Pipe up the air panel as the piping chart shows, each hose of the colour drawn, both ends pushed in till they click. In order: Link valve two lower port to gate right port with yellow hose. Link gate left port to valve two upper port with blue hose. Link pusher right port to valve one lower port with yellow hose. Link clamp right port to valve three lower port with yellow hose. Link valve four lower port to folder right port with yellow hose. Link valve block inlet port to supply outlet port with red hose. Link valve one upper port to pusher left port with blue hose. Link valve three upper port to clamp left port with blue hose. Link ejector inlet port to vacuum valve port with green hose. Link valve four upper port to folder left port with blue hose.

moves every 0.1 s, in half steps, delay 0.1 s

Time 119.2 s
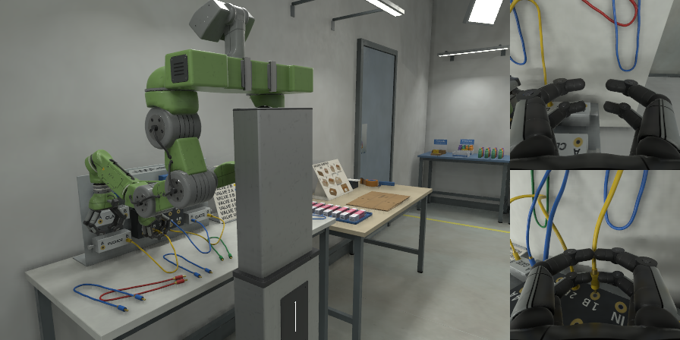C509 R401627602532588536441548435000t519492631i518507631m482510629r482488629e457561568 L368603546500600501435500424026t519521630i518479631m482479631r482521631e427562501

hold
hold
hold
hold
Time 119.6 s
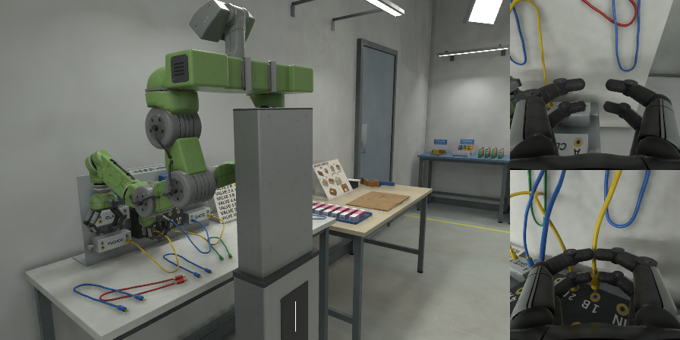C509 R401627603531588536441548435000t519492631i518507631m482510629r482488629e457561568 L368603546500600501435500424026t519521630i518479631m482479631r482521631e427562501

hold
L504498503
L504498503
Rr500530477
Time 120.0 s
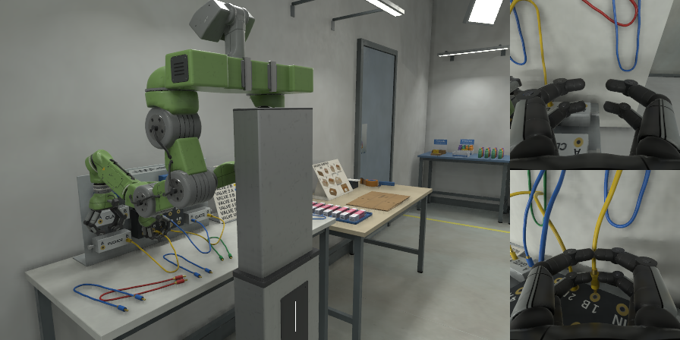C509 R401627603531588536441548435000t519492632i518507631m482510629r482488629e457561568 L368603546500600500435500424026t519521630i518479631m482479631r482521631e427562501

hold
hold
R498498505
R493498512
R489498514
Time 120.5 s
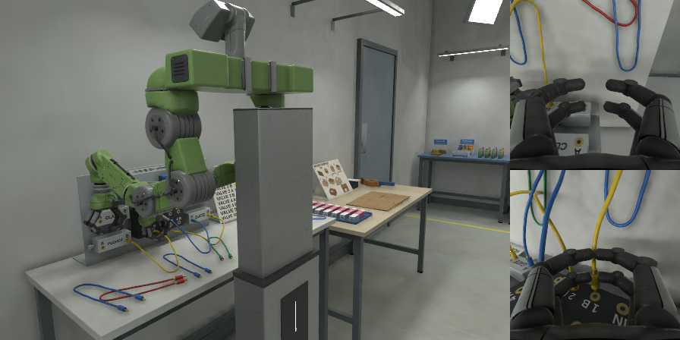C509 R400627603531588536441548435000t519492632i518507631m482510629r482488629e457561568 L368603546500600500435500424026t519521630i518479631m482479631r482521631e427562501

R489498510501498502500
R495496507504498503500
R497496504504498505500
R495496504503498505500
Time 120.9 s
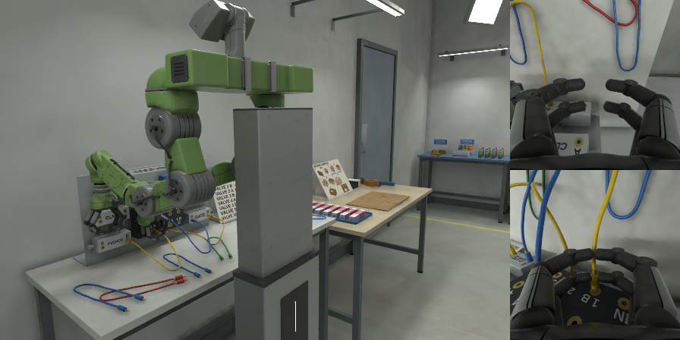C509 R398627605530588537441548435000t519492632i518507631m482510629r482488629e455560569 L368603546500600500435500424026t519521630i518479631m482479631r482521631e427562501

R493496508502498504500
R488494512 L501500502
R485492514
R480488519
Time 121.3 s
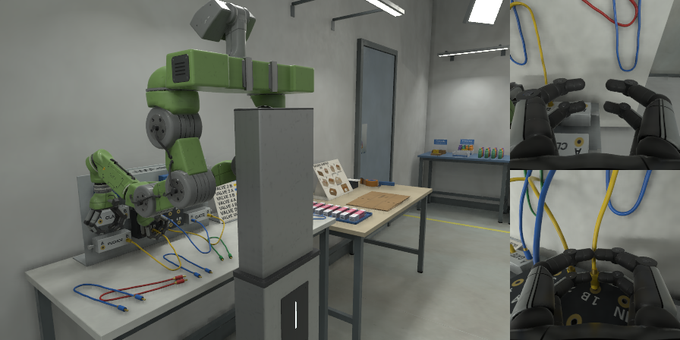C509 R397627606529588538441548435000t519492632i518507631m482510629r482488629e454560569 L368602546499600501435500424026t519521630i518479631m482479631r482521631e427562501

R477486522
R478488519
Rm500470476r500530476
hold
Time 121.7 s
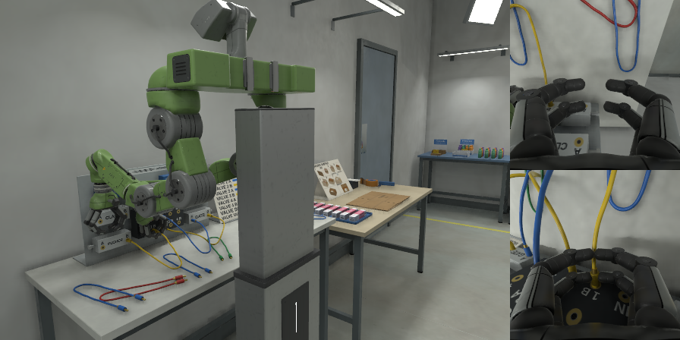C509 R396626607529588539442548435000t519492632i518507631m482511630r482488630e452558570 L368602546499600501435500424026t519521630i518479631m482479631r482521631e427562501

R486492513
R493496508
R501498502
R503500501
hold
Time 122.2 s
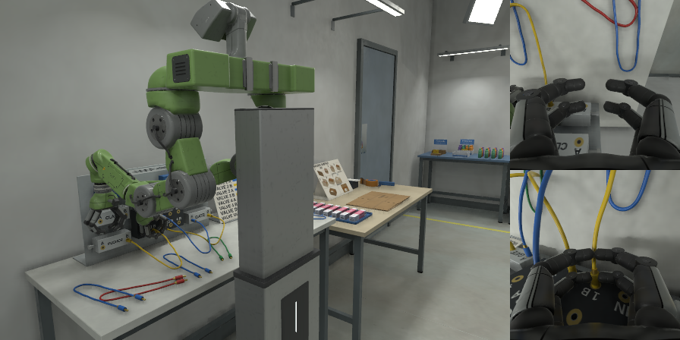C509 R396626607528588539441548435000t519492632i518507631m482511630r482489630e453559570 L368603546500600501435500424026t519521630i518479631m482479631r482521631e427562501

hold
hold
R501498502t500520483i500471475m500473479r500528479
Rt500510491i500484487m500484490r500517490
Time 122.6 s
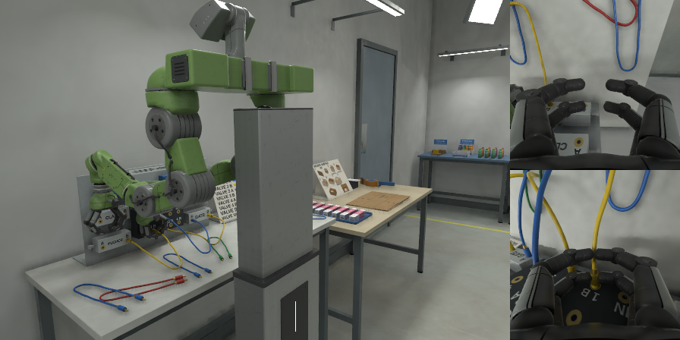C509 R396626607528588539441548435000t519492632i518507631m482510630r482488630e454560570 L368603546500600501435500424026t519521630i518479631m482479631r482521631e427562501

R503500501t500497497i500502497m500499498r500502498
Rt499492499i500509499m500506501r500496501
R503500501t499492500i500510500m500506501r500495501
R503496496i500510501m500506501
R504486489t500498501i500504501m500503501
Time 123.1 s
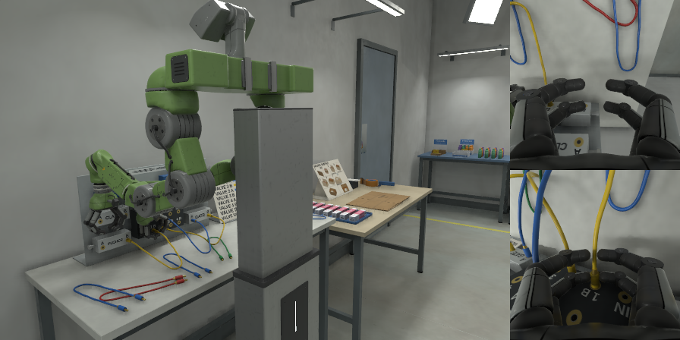C509 R396627607528588539441548435011t518485630i518513630m482514630r482485630e454560569 L368603546500600500435500424026t519521630i518479631m482479631r482521631e427562501

R505476482497500504500m500501500r500499500
R504472480489500510500t500501500i500499501m500499500r500501500
R505474482483500515500i500499500e529512506
R503474488477500520500
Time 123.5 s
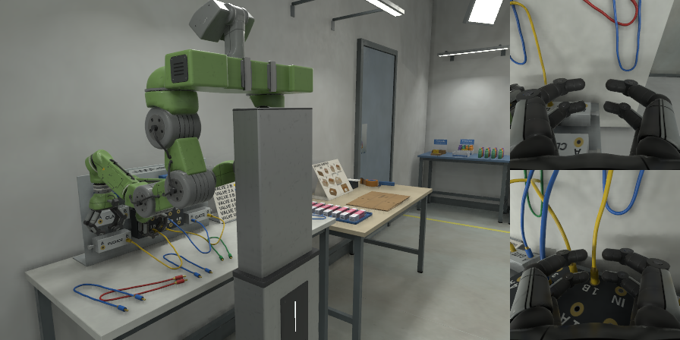C509 R396622603524591534439541433017t518484631i518517631m482517631r482483631e459561569 L368603546500600501435500424026t519521630i518479631m482479631r482521631e427562501

R502476490474500524500
R501472493472502525500
R502468495472502520500t500497500i500503500m500503500r500497500
R504456498473508518500t500495500i500505500m500505500r500495500
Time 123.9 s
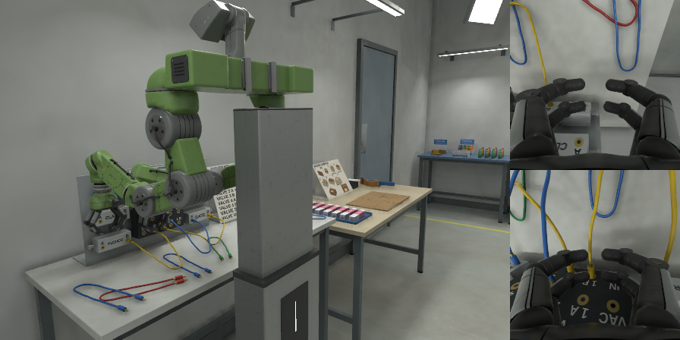C509 R396618601510598519434520428016t518484631i518516631m482516631r482484631e465562571 L368603546500600500435500424026t519521630i518479631m482479631r482521631e427562501

R507452501474518515500i500504500
R516464501482540509500
R525480501491562504500
R529490499498578501500
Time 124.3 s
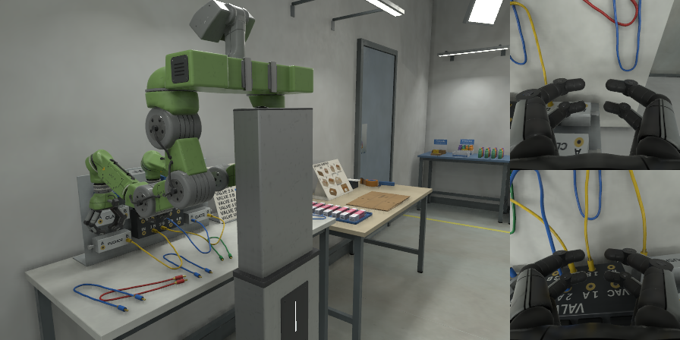C509 R397609600500600501419500442025t518479631i518521631m482521631r482480631e470559574 L368603546500600500435500424026t519521630i518479631m482479631r482521631e427562501

R530492499499584498500
R530492499499584498500
R529494499500584500500e521494497
R529494499500582500500e521498497
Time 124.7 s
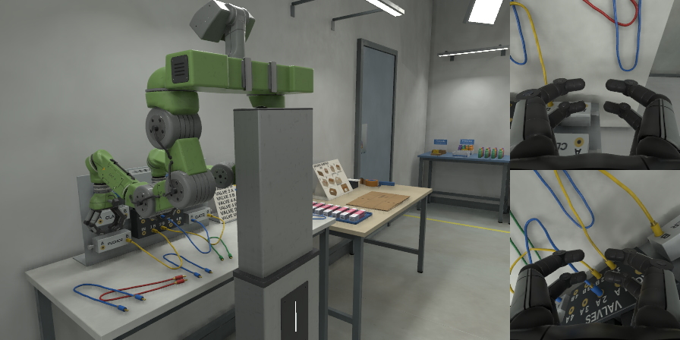C509 R403607600500600500400500499025t518479631i518521631m482521631r482479631e476557573 L368603546500600500435500424026t519521630i518479631m482479631r482521631e427562501

R529494499500582500500
R529494499500582500500
R530494499500584500500
R530492497500584500500
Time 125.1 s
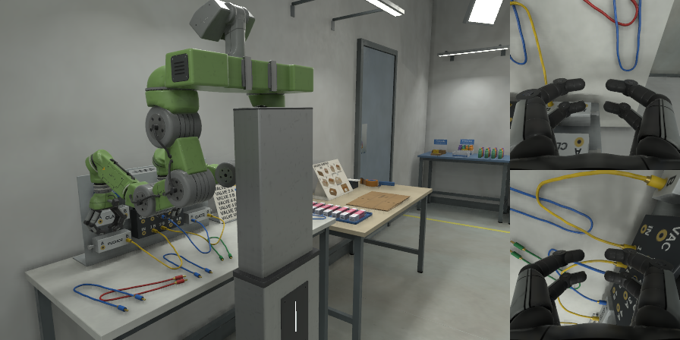C509 R408606600500600500413500550025t518479631i518521631m482521631r482479631e480555572 L368603546500600501435500424026t519521630i518479631m482479631r482521631e427562501

R530492497500584500500e518496496
R529492499500584500500e516508497
R529494499500582500500e516512497
R529492499500582500500e516512497 Le498498501
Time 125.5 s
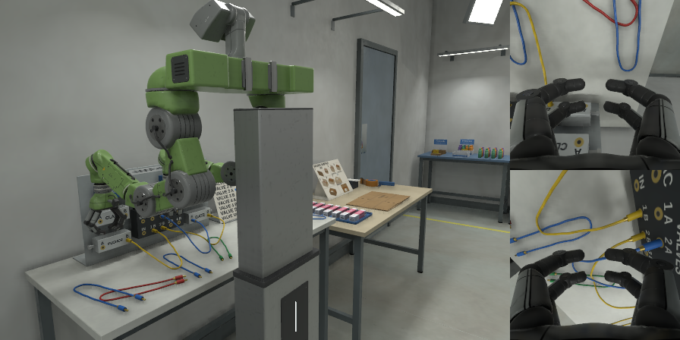C509 R415605600500600500466499594025t518479631i518521631m482521631r482479631e486555570 L368603546500600500435500424026t519521630i518479631m482479631r482521631e427562501

R529494499500584500500e516512497 Le498496501
R529494499500584500500
R528494498499580498500
R523494498499566498500
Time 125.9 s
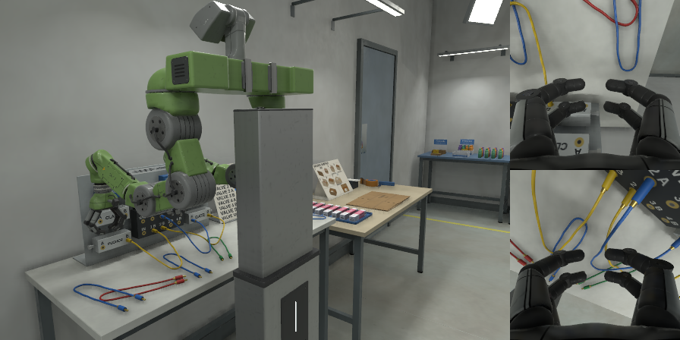C509 R420604600500600501519500598025t518479631i518521631m482521631r482479631e489556569 L368603546500600500435500424026t519521630i518479631m482479631r482521631e427562501

R517496498500548500500
R511496499500526500500
R504498500500510500500
hold
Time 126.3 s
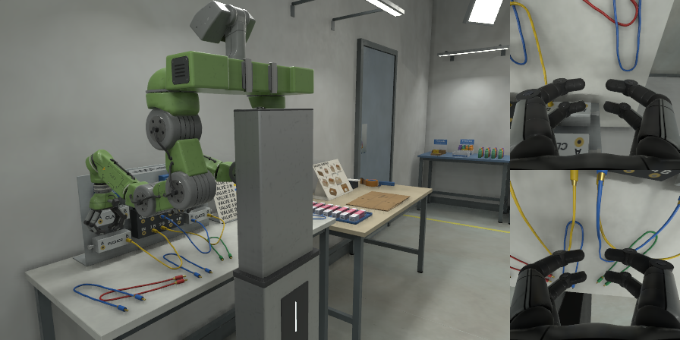C509 R423603600500600500553500585025t518479631i518521631m482521631r482479631e492554568 L368603546500600500435500424026t519521630i518479631m482479631r482521631e427562501

hold
hold
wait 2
L503498496
hold
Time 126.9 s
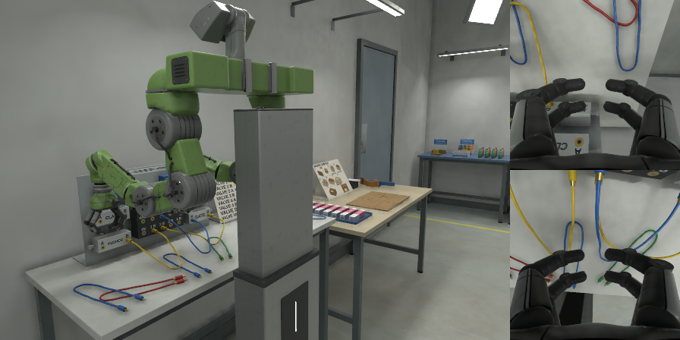C509 R423603600500600500554500584025t518479631i518521631m482521631r482479631e492554569 L368603546500600500435500424026t519521630i518479631m482479631r482521631e427562501

hold
hold
B500499500
B499495500
B497489500
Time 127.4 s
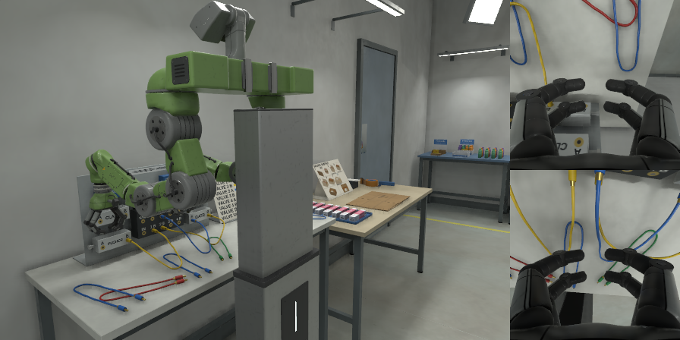C509 R423603600500600500554500584025t518479631i518521631m482521631r482479631e492554569 L368603546500600501435500424026t519521630i518479631m482479631r482521631e427562501

B495483500
B493477500
B491471499
B490465499
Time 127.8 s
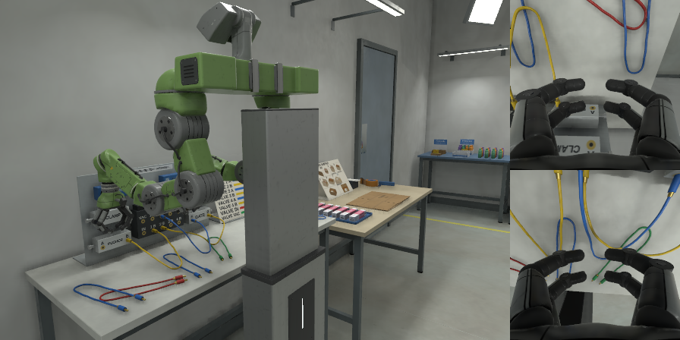C509 R430603605500600500554500584025t518479631i518521631m482521631r482479631e498554572 L375603551500600501435500424026t519521630i518479631m482479631r482521631e433562505

B489460500
B487456500
B486452499
B485447499
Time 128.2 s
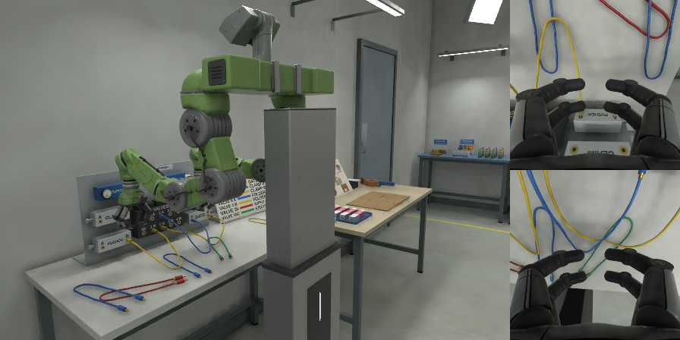C509 R445603615500600500554500584025t518479631i518521631m482521631r482479631e512554582 L390603561500600500435500424026t519521630i518479631m482479631r482521631e447562514

B484443499
B482441499
B482438499
B481435500
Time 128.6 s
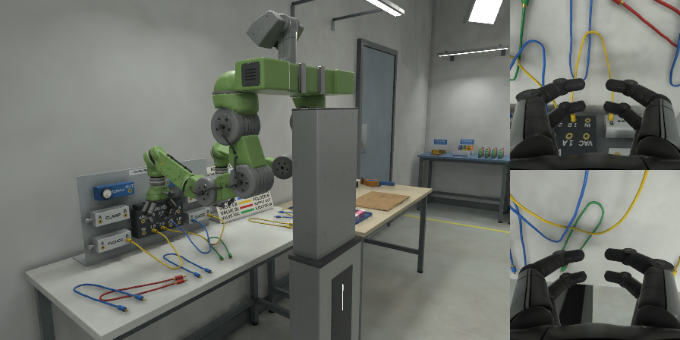C509 R470603631500600500554500584025t518479631i518521631m482521631r482479631e539554599 L414603577500600500435500424026t519521630i518479631m482479631r482521631e473562532

B481433500
B480432499
B480431499
B480430499
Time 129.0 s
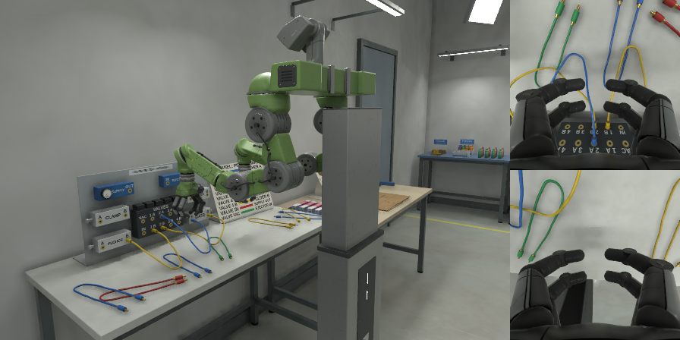C509 R492603645500600500554500584025t518479631i518521631m482521631r482479631e558554611 L436603592500600500435500424026t519521630i518479631m482479631r482521631e492562544

B480431499
B480432499
B481433499
B482435499
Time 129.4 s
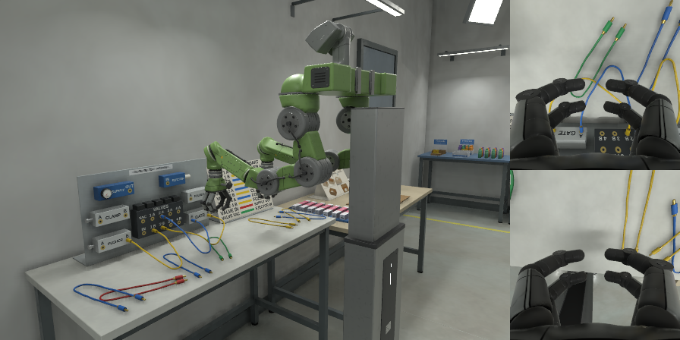C509 R521603664500600500554500584025t518479631i518521631m482521631r482479631e590554632 L466602611499600500434500425026t519521630i518479631m482479631r482521631e524562565

B482437499
B482440499
B483443500
B485447500
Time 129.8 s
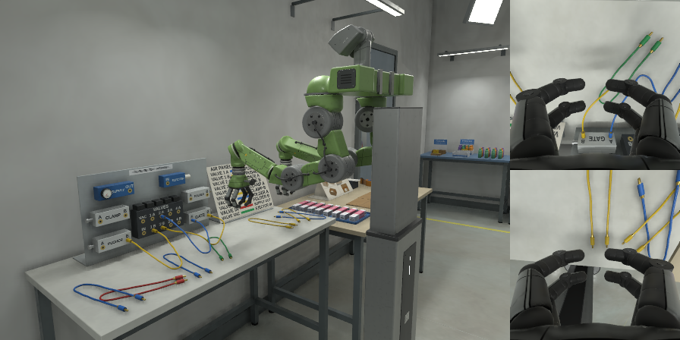C509 R544603679500600500555500584025t518479631i518521631m482521631r482479631e613554647 L488603626499600500434500425026t519521630i518479631m482479631r482521631e547562580

B486451499
B487456499
B489461500
B490466500
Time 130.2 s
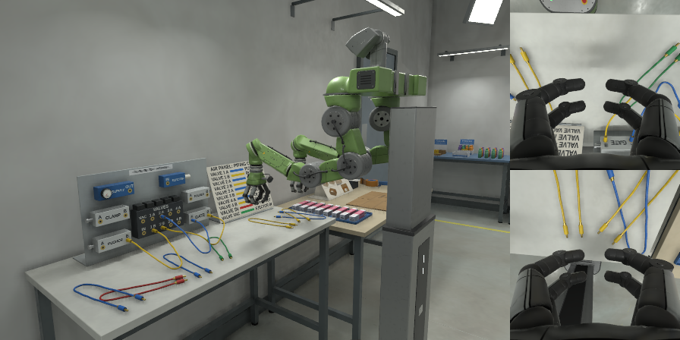C509 R561603690500600500555500584025t518479631i518521631m482521631r482479631e630554658 L505602637499600500434500425026t519521630i518479631m482479631r482521631e563562591

B491471499
B493476499
B495482500
B497488500
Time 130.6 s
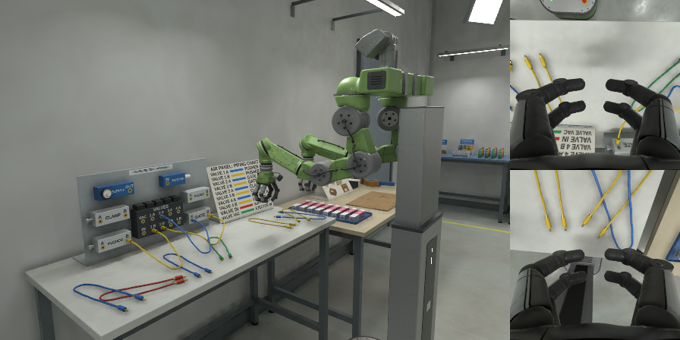C509 R570603696500600500555500584025t518479631i518521631m482521631r482479631e637554662 L514602643499600500434500425026t519521630i518479631m482479631r482521631e571562596

hold
hold
hold
hold
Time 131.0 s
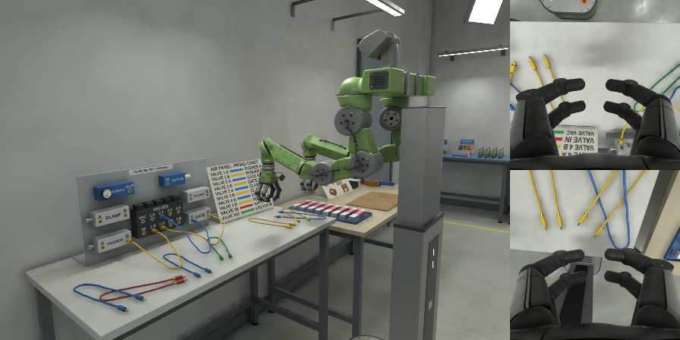C509 R571603697500600500555500584025t518479631i518521631m482521631r482479631e640554664 L515603644500600500434500425026t519521630i518479631m482479631r482521631e574562597

hold
hold
hold
hold
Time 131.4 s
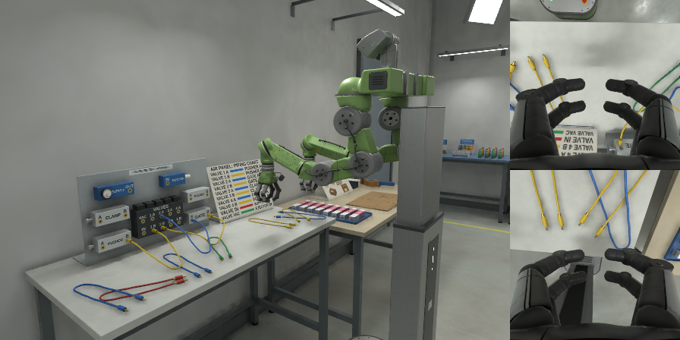C509 R571603697500600500555500584025t518479631i518521631m482521631r482479631e640554664 L515602644500600500434500425026t519521630i518479631m482479631r482521631e574562597

hold
hold
R482502509 L504504505500484500500
R461506521e457512521 L510510511500464500500e501496502
